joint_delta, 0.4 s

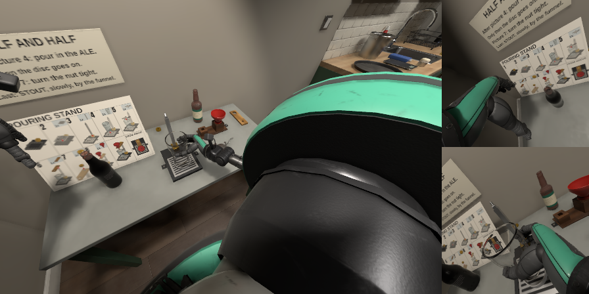R joints -22 28 4 109 35 -9 71, 471 -285 132, 66 67 -34, 71 -70 -1, 72, tips 15 4 124, 21 92 125, 4 91 125, -12 89 122, -28 88 109. L joints 57 11 -36 91 19 -99 35, 584 62 331, 0 0 -100, -100 0 0, 96, tips 15 12 123, 21 -106 124, 4 -106 125, -13 -107 122, -28 -104 102. Torso joints 323. Base. Head -50 47. Camera 73 -62 626, 40 -53 -75, -77 -64 4

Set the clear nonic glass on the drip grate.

R498503500498503505501485t502531497i500484500m500491499r500497500l500500500 L500500500501500499500500 B500500500 E500499
